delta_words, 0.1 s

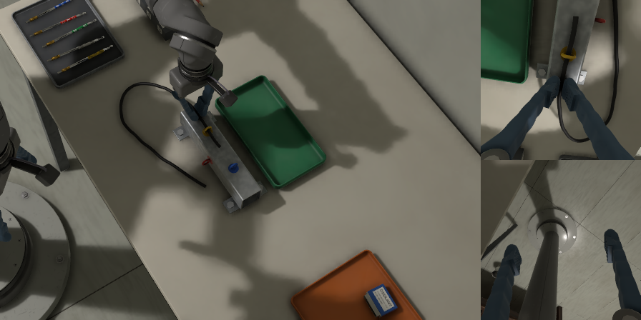R -301 1163 487, 0 100 0, -18 0 -98, 124. L -4 1381 784, 1 100 -3, -83 0 -56, 5. Camera 2252, 6 90 44, 100 -6 0

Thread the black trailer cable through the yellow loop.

R right 0 tipaway 0 L right 10 near 18 tipaway 0 close 5
